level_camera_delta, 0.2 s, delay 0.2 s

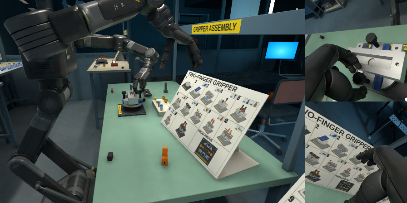R 89 99 607, 0 100 0, 98 0 20, 96, tips 15 -12 123, 21 106 124, 4 106 125, -13 107 122, -28 104 102. L -75 310 1001, 0 100 0, 58 0 81, 35, tips 15 -21 124, 24 -72 126, 6 -72 126, -10 -40 66, -22 -39 59. Base. Camera 429, 0 35 94, 100 0 0

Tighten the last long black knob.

R500501499 L500499500499427500488t500492500i500509500m500509500r500500500l500500500 B500500500
